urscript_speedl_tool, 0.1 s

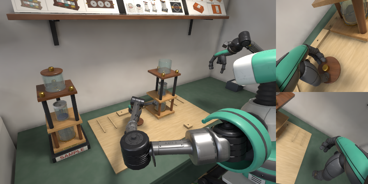R 496 310 924, 0 100 0, -38 0 92, 64, tips 15 7 125, 24 86 125, 7 87 125, -10 40 66, -22 39 59. L 9 610 812, 0 100 6, 12 6 -99, 32, tips 15 -23 124, 23 -70 125, 6 -70 125, -10 -40 66, -22 -39 60. Base. Camera 660, 1 46 89, 100 -2 0

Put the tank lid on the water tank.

speedl(in_tool([0.000, 0.000, 0.000, 0.00, 0.00, 0.00]), a=5) # right
rq_move(86) # right
set_thumb([0.000, 0.000, 0.000]) # right
set_index([0.000, 0.000, 0.000]) # right
set_middle([0.000, 0.000, 0.000]) # right
set_ring([0.000, 0.000, 0.000]) # right
set_little([0.000, 0.000, 0.000]) # right
speedl(in_tool([0.005, -0.001, 0.014, 0.00, 0.00, 0.00]), a=5) # left
rq_move(171) # left
set_thumb([0.000, 0.000, 0.000]) # left
set_index([0.000, 0.000, 0.000]) # left
set_middle([0.000, 0.000, 0.000]) # left
set_ring([0.000, 0.000, 0.000]) # left
set_little([0.000, 0.000, 0.000]) # left
set_base([0.000, 0.000, 0.00])
